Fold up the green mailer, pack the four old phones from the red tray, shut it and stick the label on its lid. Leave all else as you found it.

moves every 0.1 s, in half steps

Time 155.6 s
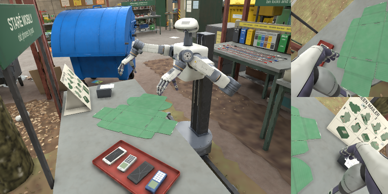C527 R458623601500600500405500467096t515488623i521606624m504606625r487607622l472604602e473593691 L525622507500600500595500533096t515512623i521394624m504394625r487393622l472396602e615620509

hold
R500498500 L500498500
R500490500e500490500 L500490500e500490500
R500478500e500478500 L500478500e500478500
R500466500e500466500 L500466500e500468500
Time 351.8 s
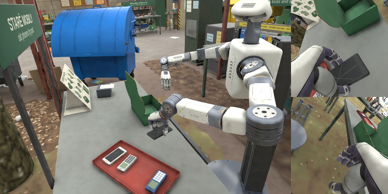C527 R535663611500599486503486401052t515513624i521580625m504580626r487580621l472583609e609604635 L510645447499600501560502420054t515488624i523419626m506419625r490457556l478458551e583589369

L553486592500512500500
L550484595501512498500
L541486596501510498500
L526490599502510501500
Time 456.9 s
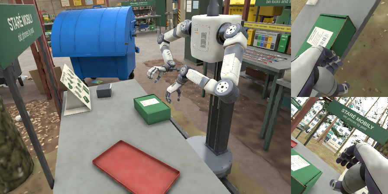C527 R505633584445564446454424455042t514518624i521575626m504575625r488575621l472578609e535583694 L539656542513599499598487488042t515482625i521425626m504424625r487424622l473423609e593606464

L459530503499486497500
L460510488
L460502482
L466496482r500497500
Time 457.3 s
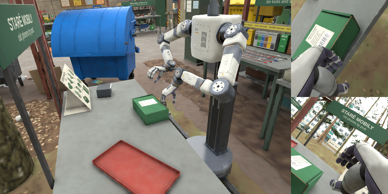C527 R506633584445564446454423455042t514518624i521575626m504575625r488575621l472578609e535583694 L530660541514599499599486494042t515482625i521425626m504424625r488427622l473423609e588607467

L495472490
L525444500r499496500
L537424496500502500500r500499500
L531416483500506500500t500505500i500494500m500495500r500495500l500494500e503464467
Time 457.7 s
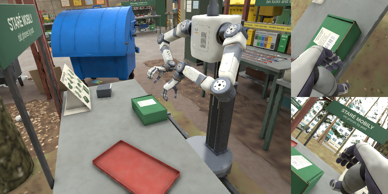C527 R505633584445564446454424455042t514518624i521575626m504575625r488575621l472578609e535583694 L533649540514599499599486494042t515482625i521425626m504424625r487423622l473423609e588604464

L521424463501514503500t500510500i500490500m500490500r500490500l500490500e517448449
L513436443502524507500r500491500
L510454434504528508500
L507464430504530508500l500498500
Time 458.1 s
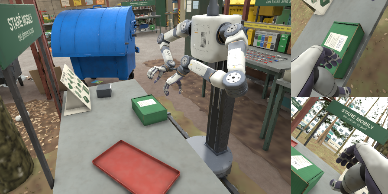C527 R505633583445564446454424455042t514518624i521575626m504575625r488575621l472578609e535583694 L537635528509600499597491476061t515491625i521415626m504415625r488414622l472413609e596592452

L505472430504532508500l500499500
L500474430503532509500
L498474430503532509500
L500474432503530509500
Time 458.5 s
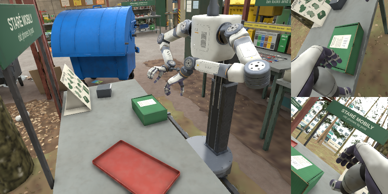C527 R505633584445564446454423455042t514518624i521575626m504575625r488575621l472578609e535583694 L537629513502600499589498454062t515492625i521415626m504415625r488414622l472412609e613578442

L501484458503518505500
L501494484
L500500500500502500500
L497500501
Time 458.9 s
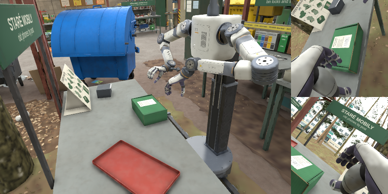C527 R505633584445564446454423455042t514518624i521575626m504575625r488575621l472578609e535583694 L537628510500600500586500449062t515492625i521415626m504415625r488414622l472412609e618573441

hold
hold
hold
hold
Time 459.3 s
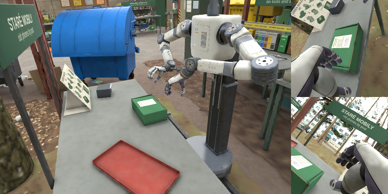C527 R506633583445564446454423455042t514518624i521575626m504575625r488575621l472578609e535583694 L537628510500600500586500449062t515492625i521415626m504415625r488414622l472412609e618573441

hold
hold
hold
hold
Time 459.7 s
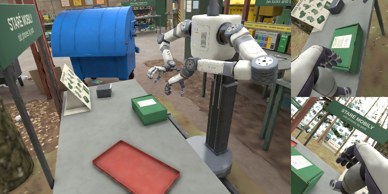C527 R506633584445564446454423455042t514518624i521575626m504575625r488575621l472578609e535583694 L537628510500600500586500449062t515492625i521415626m504415625r488414622l472412609e618573441

hold
hold
hold
hold
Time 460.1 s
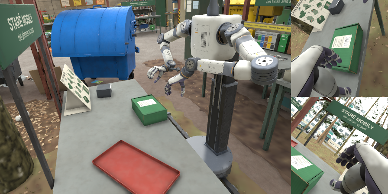C527 R506633584445564446454423455042t514518624i521575626m504575625r488575621l472578609e535583694 L537628510500600500586500449062t515492625i521415626m504415625r488414622l472412609e618573441

done
